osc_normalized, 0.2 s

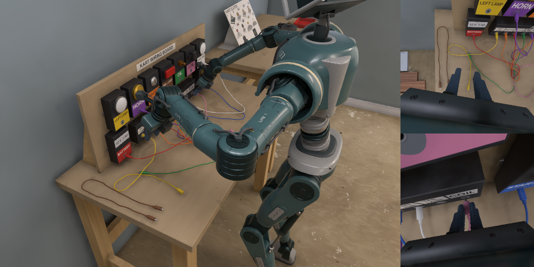R 633 -276 70, 53 2 -85, 2 -100 -1, 12. L 436 372 274, 48 -13 -87, -24 -97 1, 28. Base. Camera -104 1018 882, 39 -71 -59, -88 -48 -1

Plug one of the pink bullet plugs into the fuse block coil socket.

[0.057, 0.000, 0.002, 0.000, 0.000, 0.000, 0.99, 0.000, 0.000, 0.000, 0.000, 0.000, 0.000, 0.49, 0.000, 0.000, 0.000]
